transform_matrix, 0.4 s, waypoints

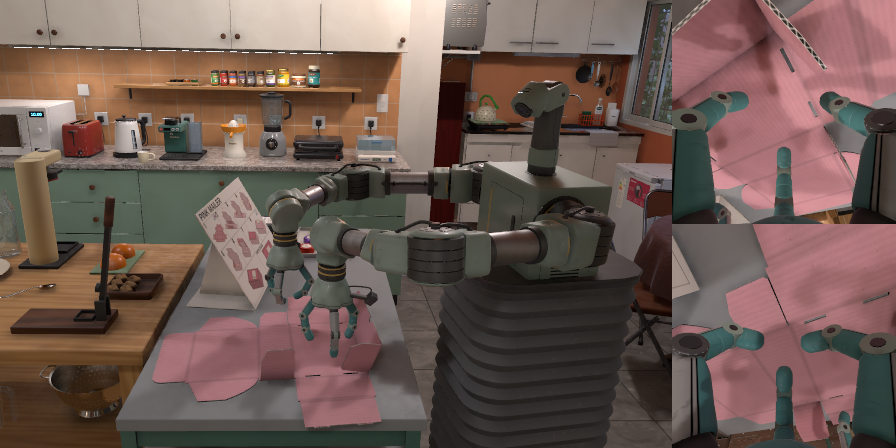R 603 -134 68, 0 7 -100, -60 80 6, 39, tips 0 -30 133, 23 13 131, -23 14 131. L 526 85 73, 0 0 -100, 4 100 0, 81, tips 0 49 147, 42 -24 146, -42 -24 147. Base. Camera 719 1150 693, -18 -93 -31, -98 18 2
right matrix: -0.804 -0.595 -0.002 0.603 -0.594 0.802 0.069 -0.134 -0.040 0.057 -0.998 0.068; gripper: 0.039; thumb: 0.000 -0.030 0.133; index: 0.023 0.013 0.131; middle: -0.023 0.014 0.131
left matrix: -0.999 0.037 -0.002 0.526 0.037 0.999 0.002 0.085 0.002 0.002 -1.000 0.073; gripper: 0.081; thumb: 0.000 0.049 0.147; index: 0.042 -0.024 0.146; middle: -0.042 -0.024 0.147
base: 0.000 0.000 0.000

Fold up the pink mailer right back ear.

right matrix: -0.997 -0.083 0.003 0.610 -0.082 0.990 0.113 -0.169 -0.012 0.112 -0.994 0.041; gripper: 0.044; thumb: 0.000 -0.031 0.132; index: 0.026 0.015 0.132; middle: -0.026 0.015 0.132
left matrix: -0.999 0.038 0.000 0.526 0.038 0.999 0.000 0.085 0.000 0.000 -1.000 0.026; gripper: 0.082; index: 0.043 -0.024 0.147
